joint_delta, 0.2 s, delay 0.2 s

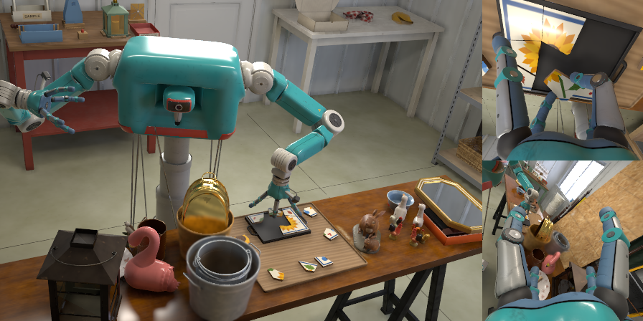R joints 8 49 26 116 131 -78 48, 351 -310 439, 20 98 -7, 98 -20 -5, 126, tips 0 -73 123, 72 0 123, 0 72 123, -72 0 123. L joints 1 63 -27 127 -127 87 34, 271 369 57, 0 0 -100, 98 -18 -1, 34, tips 0 24 123, 88 0 115, 0 -23 123, -89 0 115. Torso joints 500. Base. Camera 1856 43 1215, -85 10 -51, 5 99 11

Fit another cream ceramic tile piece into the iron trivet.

L501487462502471482453485t500498499i504500496m500505498r496500496 B500500500
